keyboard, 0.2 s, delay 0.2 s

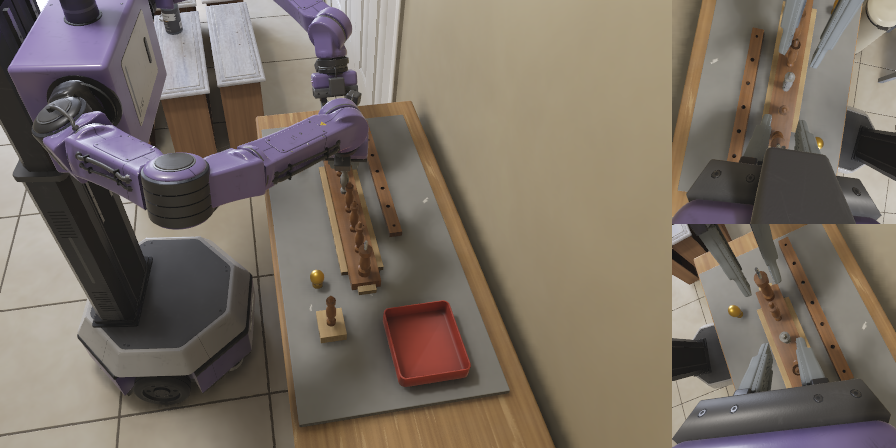R 16 835 913, 3 87 50, 100 0 -6, 35. L 4 837 1025, 8 88 -47, -99 0 -17, 36. Base. Camera 988, 0 75 66, 100 0 0

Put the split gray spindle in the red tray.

R> d1 f8 w4 L> d1 f8 s4
